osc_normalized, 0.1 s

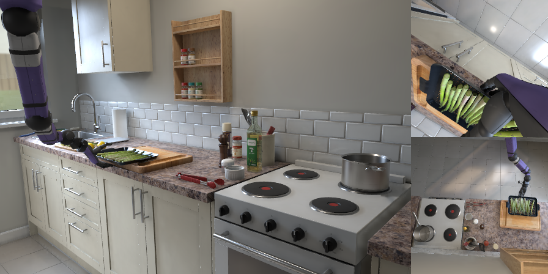R 453 274 976, 99 -15 -1, -1 0 -100, 93, tips 15 -10 122, 21 104 119, 4 105 123, -13 106 120, -28 101 98. Base. Camera -431 -1297 1345, 70 69 -16, 70 -71 -2

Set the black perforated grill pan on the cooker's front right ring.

[0.020, -0.003, -0.005, 0.000, 0.000, 0.000, -1.00, 0.000, 0.000, 0.000, 0.000, 0.000, 0.000, 0.000, 0.000, 0.000, 0.000, 0.000, 0.000, 0.000, 0.000, 0.000, 0.000, 0.000, 0.000]
